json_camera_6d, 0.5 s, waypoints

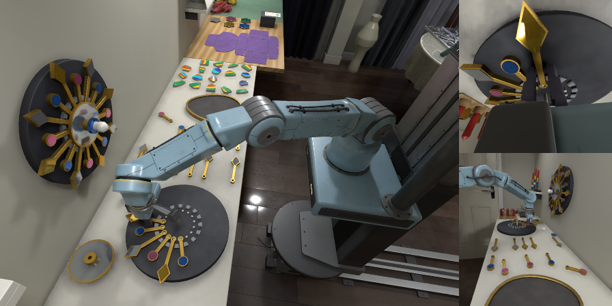R -234 195 726, -5 68 73, 13 -72 68, 17. Base. Camera 1514, 6 -68 -73
{"arm": {"position": [-0.234, 0.195, 0.726], "rotation": [-0.990, -0.128, 0.052, 0.128, -0.717, 0.685], "gripper": 0.017}, "base": [0.000, 0.000, 0.000]}

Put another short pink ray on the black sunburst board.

{"arm": {"position": [-0.241, 0.121, 0.758], "rotation": [-0.973, -0.209, 0.099, 0.221, -0.714, 0.665], "gripper": 0.017}, "base": [0.000, 0.000, 0.000]}
